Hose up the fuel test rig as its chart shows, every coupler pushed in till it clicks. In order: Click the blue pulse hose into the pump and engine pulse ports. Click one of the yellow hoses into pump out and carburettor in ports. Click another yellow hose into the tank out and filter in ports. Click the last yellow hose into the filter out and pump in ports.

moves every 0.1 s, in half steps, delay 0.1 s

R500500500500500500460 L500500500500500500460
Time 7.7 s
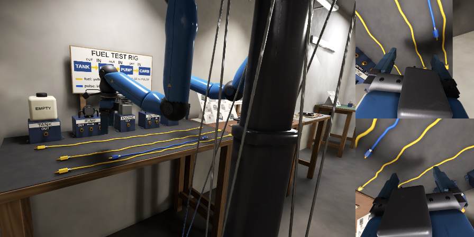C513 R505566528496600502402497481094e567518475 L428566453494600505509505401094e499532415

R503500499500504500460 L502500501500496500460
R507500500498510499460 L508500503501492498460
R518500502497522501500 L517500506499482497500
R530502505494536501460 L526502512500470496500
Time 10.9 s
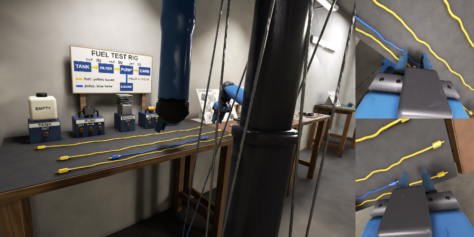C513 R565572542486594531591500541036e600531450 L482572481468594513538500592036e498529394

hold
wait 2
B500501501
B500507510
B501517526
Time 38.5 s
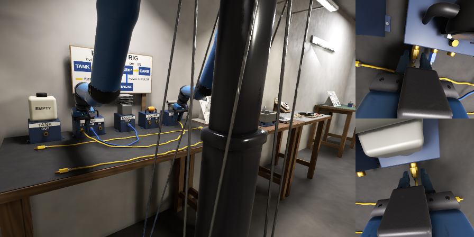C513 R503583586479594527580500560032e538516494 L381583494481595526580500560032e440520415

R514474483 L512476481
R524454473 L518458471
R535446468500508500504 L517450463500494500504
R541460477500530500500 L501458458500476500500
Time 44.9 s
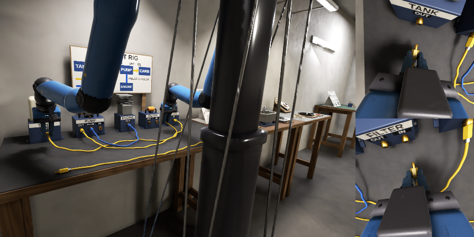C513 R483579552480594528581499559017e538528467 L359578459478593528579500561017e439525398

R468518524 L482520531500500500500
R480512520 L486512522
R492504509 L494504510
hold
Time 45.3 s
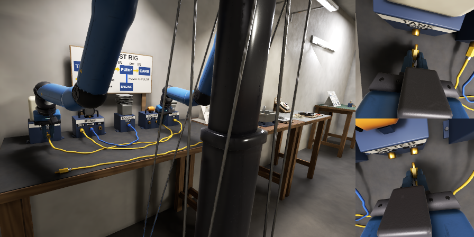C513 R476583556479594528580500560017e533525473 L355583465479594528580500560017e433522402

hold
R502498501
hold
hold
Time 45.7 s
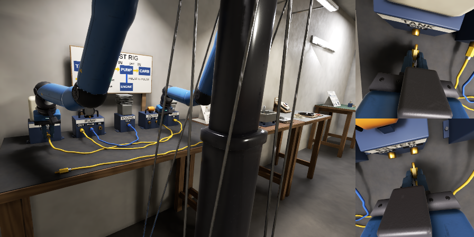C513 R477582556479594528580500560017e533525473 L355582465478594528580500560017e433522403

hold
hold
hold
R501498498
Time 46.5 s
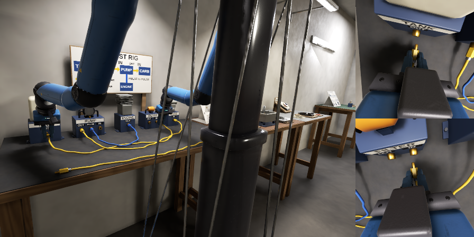C513 R477583557479594528580500560017e533524474 L354583465478594528580500560017e433522403

R495500518 L486500510
R492500512 L491500511
R492498509 L492498512
R492498509 L494498510
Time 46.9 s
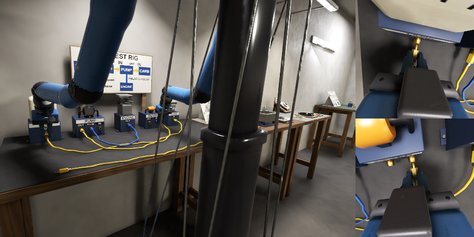C513 R476583561479594528580500560017e531523477 L351583468478594528580500560017e429520405

R492498512 L491498511
R492500512 L492500512
R494500510
hold
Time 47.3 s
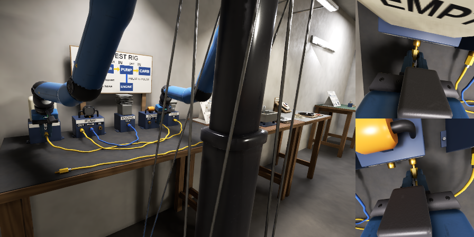C513 R475583562479594527580500560017e530521479 L350583468479594527580500560017e427518407

hold
R491500513 L492500512
R490500515 L488500516
R488500519 L488500516
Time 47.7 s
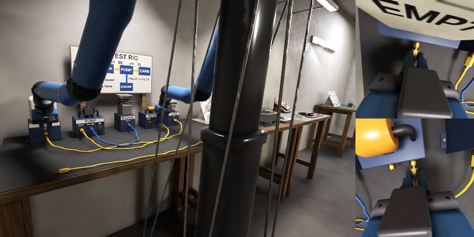C513 R474583563479594527580500560017e530521480 L350583469479594527580500560017e427518407

R486500522 L484500521
R481500526 L482500524
R480500528 L480500528
R480500528
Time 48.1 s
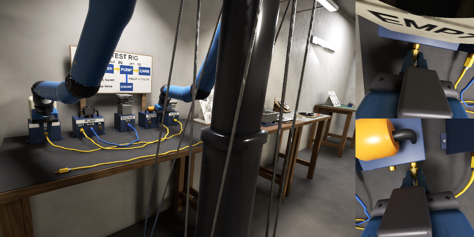C513 R474582564480594526580500560017e528519482 L349582470480594526580500560017e425516409

R484500521
R490500515 L491500513
R495500508 L496498507
R499500502 L500498500
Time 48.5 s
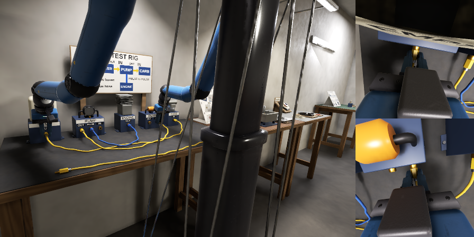C513 R474583564480594526580500560017e528519483 L349583470479594527580500560017e424516410

R502500497 L505498496
R505498496 L505498496
hold
R502498497
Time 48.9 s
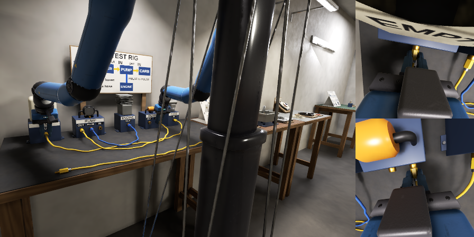C513 R474583564479594528580500560017e529521480 L349583470478594528580501560017e427518408

hold
L501498498 B500500500
hold
hold
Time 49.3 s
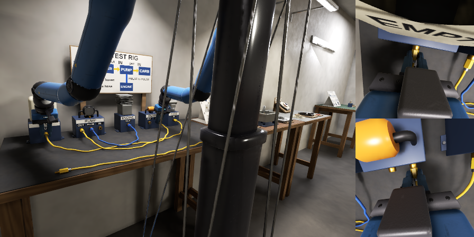C513 R474583564479594528580500560017e529521480 L349583470478594528580501560017e427518408

hold
R502498497500500500515 L501498498500500500515
hold
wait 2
L501498498
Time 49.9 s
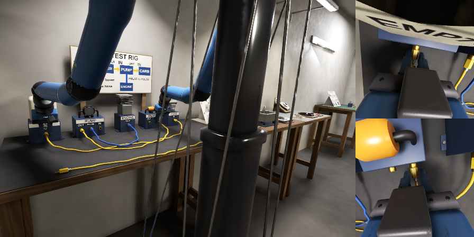C513 R474583564479594528580500560032e529521480 L349583470478594528580501560028e426517408

hold
R501500498
R506492494 L505494496
R510480488 L509486489
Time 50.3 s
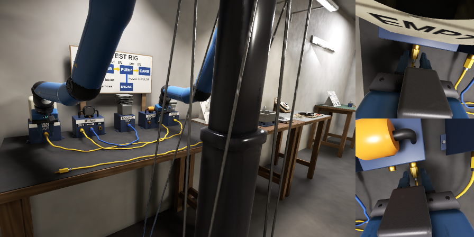C513 R474583563479594528580500560032e530521480 L349583470478594528580501560032e426518408

R521460475 L515472481
R533444467500500500504 L520458472
R565452466500516500500 L532452461500492500500
R599470471500538500500 L544456450501482498504
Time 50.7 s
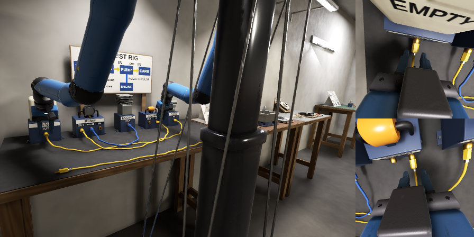C513 R478574559479594528580500560032e533524475 L352577466478594528580501560032e431521404

R619486477498548499500 L556472443501468498500
R626498481498552499500 L563490438499454497500
R627504484498554499500 L570502435499446497500
R627504484500552500500 L571504434498444499500
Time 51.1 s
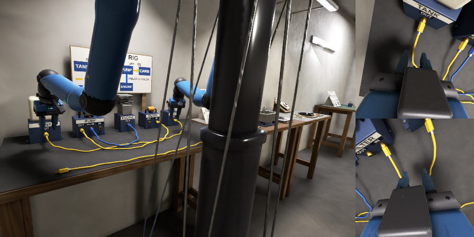C513 R503570553489594533595500531036e543529463 L364570454473594523563499577036e444527395

R628504482500552500500 L570506431498444499500
R628504482498554499500 L570506431499446497500
R626502481498554499500 L570504431499446497500
R626502481499552497500 L571504434499446497500
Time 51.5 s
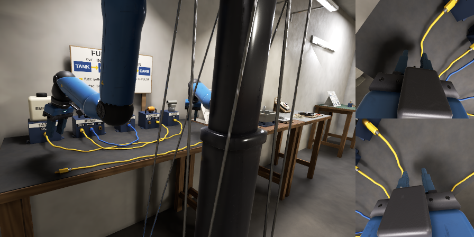C513 R530571550502594534600501492036e550531454 L379571439467594510526499596036e460531385

R627504479499552497500 L571508434499446497500
R629504480498554499500 L571512434498446499500
R627510479498554499500 L570516435498446499500
R622516481499552497500 L568518439499448497500
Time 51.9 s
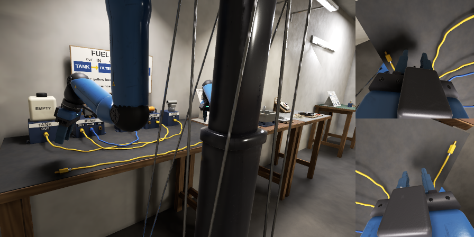C513 R558572546515594530589501454036e552531450 L395573425467594496485499599036e473531374

R612522481499548497500 L558520447499454497500
R595524485500542500500 L546520458498464499500
R567522488500530500500 L530516472500474500500
R542516494499520497500 L518510483501484498500
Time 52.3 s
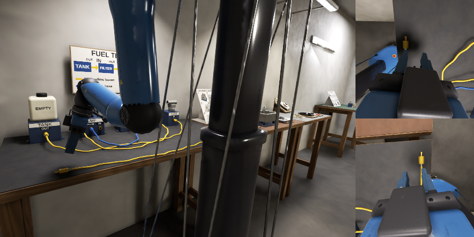C513 R582576542524595522567501426036e554531451 L408577413472595485452500588036e481529365

R521508497499510497500 L510506492
hold
L500500500500500500500
hold
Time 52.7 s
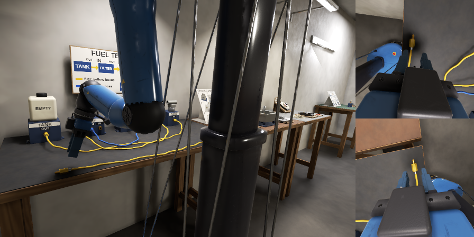C513 R588578541527594520560500420036e554531452 L411578411473595483446500584036e482529363

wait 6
L499500502
hold
hold
R502508501 L499508494
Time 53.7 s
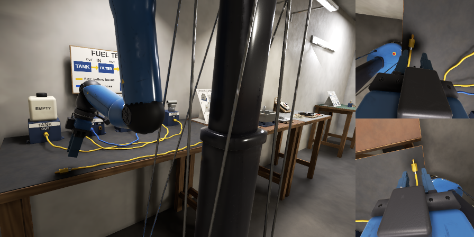C513 R588578541527594520560500420036e554531452 L411578411473595483446499584036e482529363

R502518504 L495518490
R504530505 L489528484498498499500
R506538506 L487536480
R504542505 L489540481
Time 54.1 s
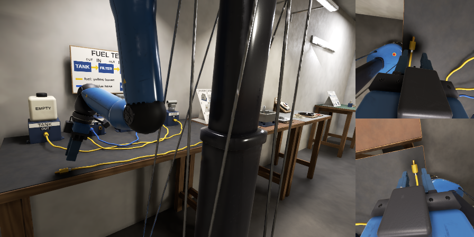C513 R588582542527594520560500420036e554531452 L410582409474595483445500584036e483529364

R502538504500498500500 L493540486
R502528501 L495532492
R501520498 L499522497
R500510500 L500510500
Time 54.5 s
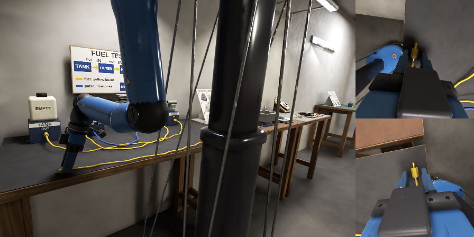C513 R589590543527594520560500420036e555531453 L408591406474595482445500584036e484529365

hold
R500500500
R498500499500500500464 L500500500500500500464
hold
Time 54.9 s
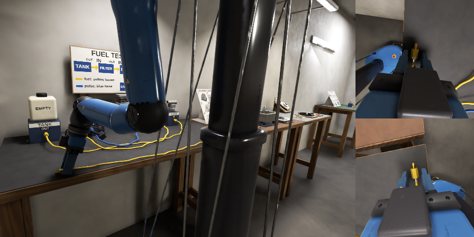C513 R589592543527594520561500420036e555531453 L408592406474595482445500584036e484529365

hold
hold
hold
hold
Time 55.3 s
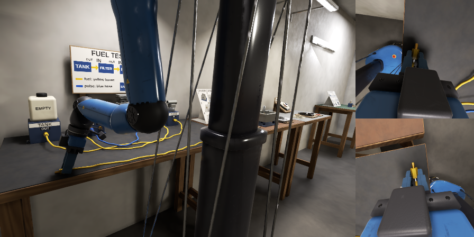C513 R589592543527594520560500420017e555531453 L408592406474595482445501584017e484529365

hold
hold
R500488500500496500500 L500490500500502500500
R500472500500490500500 L500480500500508500500
R493450500500480500500 L501464503500516500500
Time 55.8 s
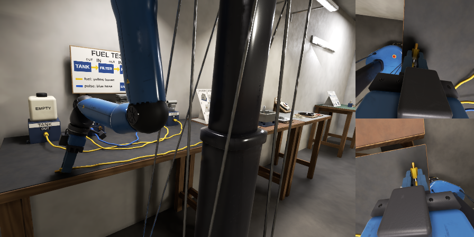C513 R589590543526594520562500422017e555531453 L408591406474595483446500584017e484529365

R477432502500470500500 L501448510500524500500
R441438503500460500500 L501442529500536500500
R408458503500454500500 L502446553500546500500
R387480501500454500500 L501464579500548500500
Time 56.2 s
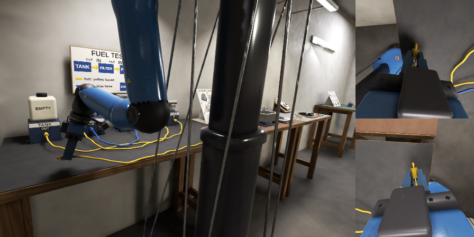C513 R580577543520594527580500440017e554531450 L408579411470595489467500594017e485528363

R380494502499458502500 L502486594500546500500
R379502501499460502500 L504498602501544498500
R379504501499460502500 L504502605501542498500
R379504501501458503500 L505502603501542498500
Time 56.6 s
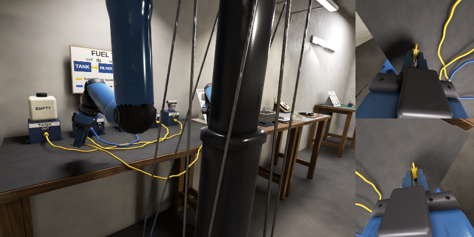C513 R553576543511594531595499469017e552532445 L408576432468595500502501600017e476530367

R380502499501458503500 L506502601501542498500
R378502498499458502500 L506502601501542498500
R377504499499460502500 L505502603502542501500
R379504501501460503500 L505502603502542501500
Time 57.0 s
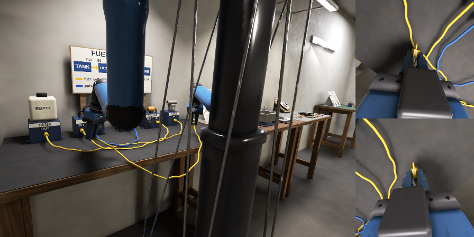C513 R527576542501594533600499500017e552532447 L409577454470595510533501594017e467532378

R377502499499460502500 L506502601501542498500
R377500499499460502500 L506500601501542498500
R378502498499458502500 L506500601501542498500
R378502498501458503500 L505502596501540498500
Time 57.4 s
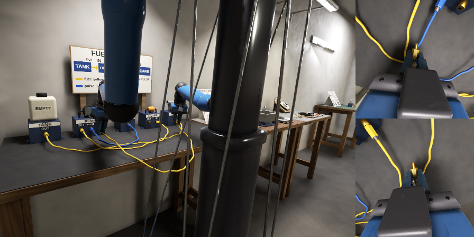C513 R500577541490594531595500530017e547531454 L411577477475595519562501579017e460531392

R381502500502460501500 L502506587502536501500
R397506505500466500500 L495508571502526501500
R415510514499472502500 L487510553501516498500
R434516524499484502500 L484514544
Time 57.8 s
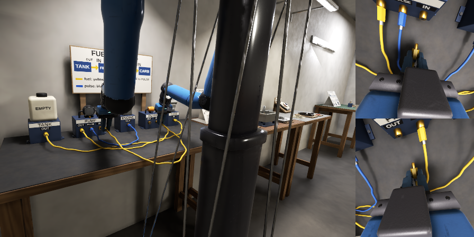C513 R476578541482594528583499556017e538529462 L410579495480595524579501562017e455527406

R452518531 L481516538
R470516528 L484512528
R483510520 L489508517
R494504510 L494504506
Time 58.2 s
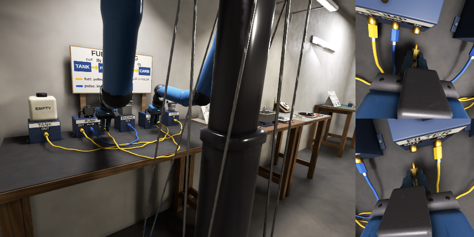C513 R466582547480594526580500560017e530525470 L406583503481595525580500560017e450523415

hold
L501498498
hold
R500500500500498500500
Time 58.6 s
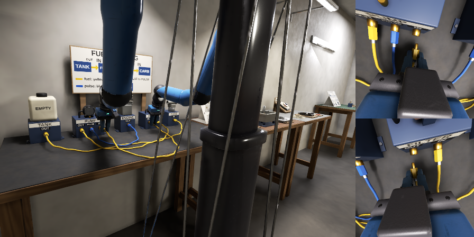C513 R466582548480594527580500560017e529524472 L406583503481595525580500561017e450523416

hold
R500500500500500500500
hold
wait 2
R501500510 L491498503
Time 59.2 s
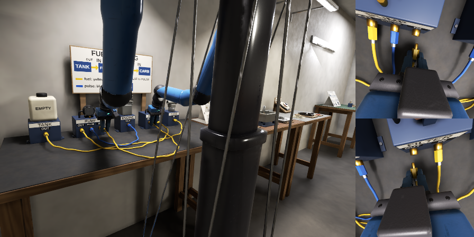C513 R466583548480594526580500560017e529524472 L406583503481595525580500561017e450523416

R501500520 L481500507
R497500519 L483500508
R493500515 L488498511
R492500512 L491498511
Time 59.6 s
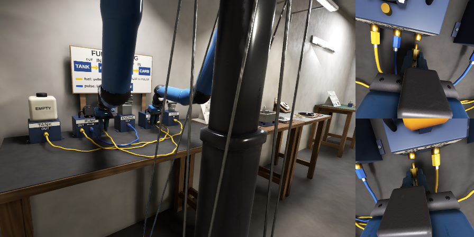C513 R465583551480594526580500560017e528523474 L403583504481595525580500560017e448522417

R492498512 L492498509
R494498510 L494498510
R492500512 L491500513
R492500512
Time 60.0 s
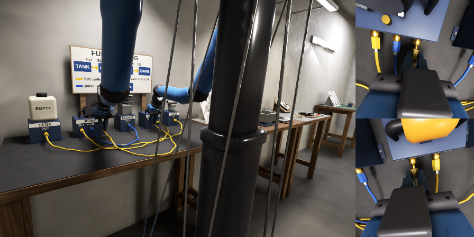C513 R464583553480594526580500560017e526522477 L401583506481595524580500560017e447520420

hold
hold
R492500512 L490500512
R490500515 L488500516
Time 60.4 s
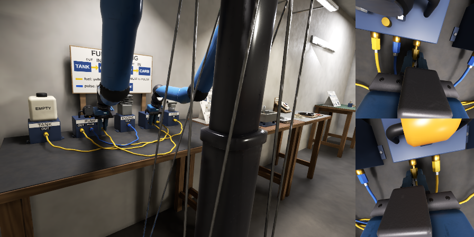C513 R463583554480595526580500560017e525521477 L401583507481595524580500561017e446519421

R488500519 L486500517
R486500522 L483500522
R481500526 L481500526
R480500528 L479500529
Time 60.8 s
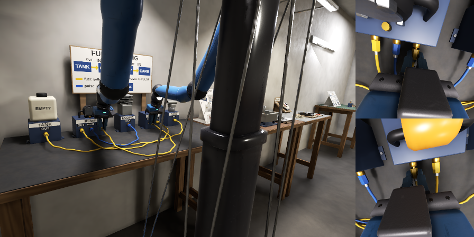C513 R463583554481595525580500560017e524519479 L400583507482596523580500560017e445518423

R481502526
hold
R490500515 L489500517
R495500508 L495500508
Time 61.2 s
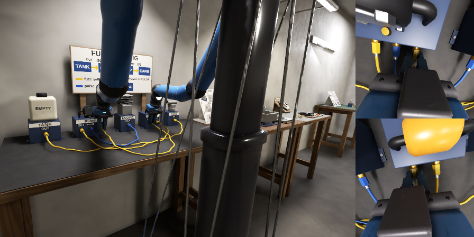C513 R462583555481595525580500560017e523518481 L400583508483596523580500560017e444516425

R499500502 L499500502
R502500497 L502498497
R503500495 L504498498502500504500
hold
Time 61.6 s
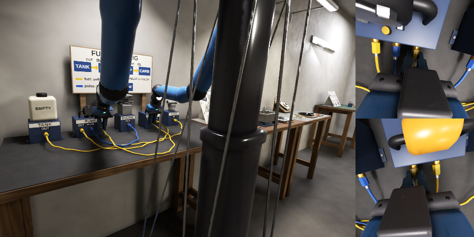C513 R462583555480595526580500560017e525520478 L400583508482595524580500560017e445519422

L502498497
hold
R501498498500500500500 B500500500
hold
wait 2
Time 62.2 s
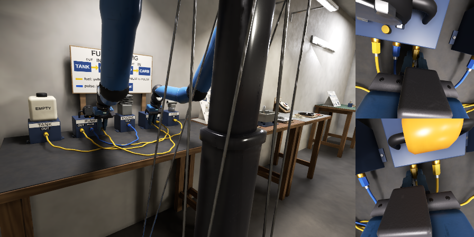C513 R462583555480594527580500560017e525521478 L400583508480595525580501560017e446519422

R501498498500500500515 L502498497500500500515
hold
hold
hold
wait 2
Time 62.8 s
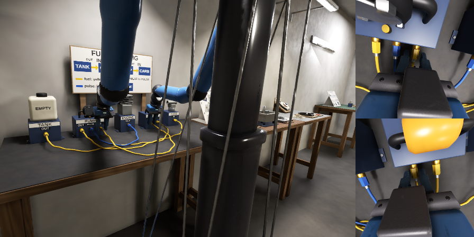C513 R462583555480594527580500560032e525521478 L400583508480595525580501560032e446519421

L501498498
R506492494 L506490494
R511480486 L510480488
R521458471 L520460472
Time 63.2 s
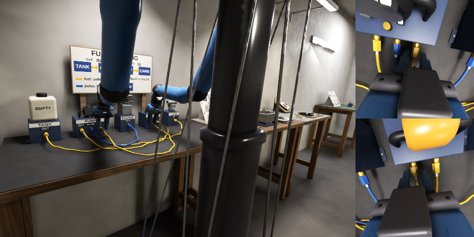C513 R463581554480594527580500560032e525521477 L401581507480595525580501560032e447520421

R532438454 L533438457
R548436433 L548436436
R561446416 L561446416
R565460413 L563460412
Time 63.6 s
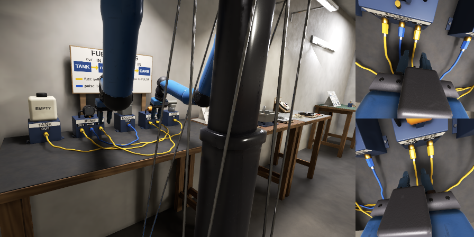C513 R472569543480594527580500560032e532526469 L409569496480595525580500560032e452525411

R558470421 L558470421
R541480443 L541480443
R524490466 L524490466
R511498483 L512498484
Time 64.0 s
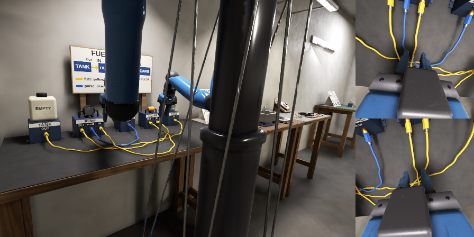C513 R483563528480594527580500560032e544531455 L420563481480595526580501560032e460530396

hold
R500500500
hold
hold
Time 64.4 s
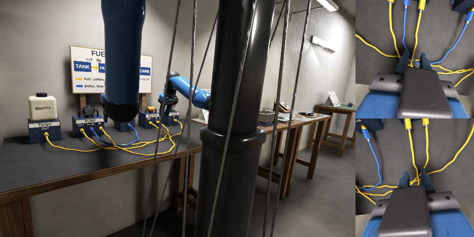C513 R484563527480594527580500560032e545531453 L421563480480595525580501560032e461530394

hold
L501498498
hold
hold
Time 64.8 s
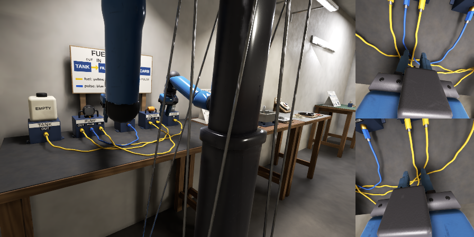C513 R484563527480594527580500560032e545531453 L421563480480595525580501560032e461530394

hold
hold
hold
hold
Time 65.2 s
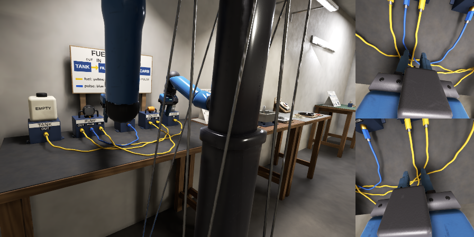C513 R484563527480594527580500560032e545531453 L421563480480595525580501560032e461530394

hold
hold
hold
hold
